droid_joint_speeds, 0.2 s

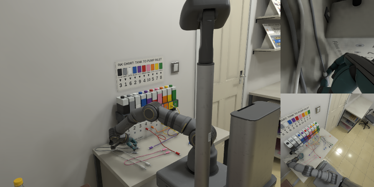R joints -21 65 3 66 127 -78 -100, 528 49 2, -44 -45 -78, 71 -70 0, 4, tips 15 27 91, 15 50 92, 5 37 62. Torso joints 532. Base. Camera -467 707 696, 79 -56 -26, -59 -81 -5

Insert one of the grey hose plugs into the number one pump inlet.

[0.00, 0.00, 0.00, 0.00, 0.00, 0.00, 0.00, 0.98, -0.001, 0.008, -0.009, 0.004, -0.007, -0.008, 0.000, 0.000, -0.006, 0.000, 0.000, 0.000, 0.00]
